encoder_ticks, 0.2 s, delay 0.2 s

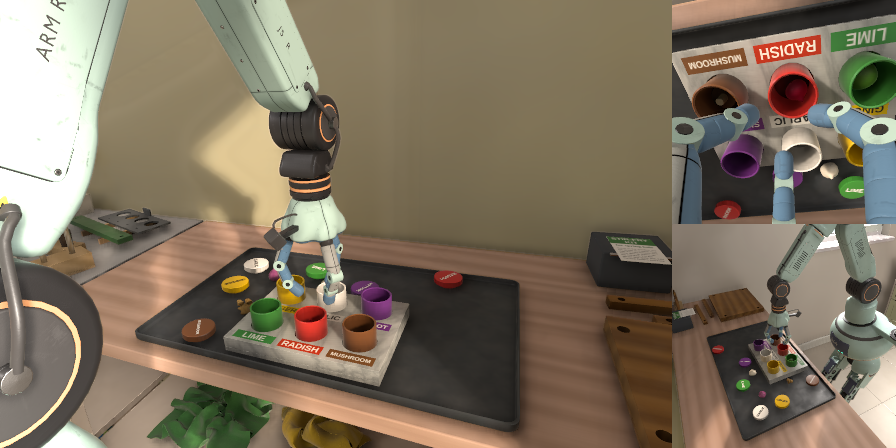R joints 5 15 120 0 36 -56, 394 -35 947, 1 -1 -100, 63 78 0, 47, tips 0 -32 147, 27 15 146, -27 16 147. Torso joints 278. Base. Camera -128 -295 1267, 86 37 -35, 38 -92 -5
2102,2222,3417,2053,2461,1407,47,0,-32,147,27,15,146,-27,16,147,278,0,0,2048

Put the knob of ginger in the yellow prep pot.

1946,2265,3363,2025,2472,1711,47,0,-32,146,27,16,146,-28,16,146,278,0,0,2048
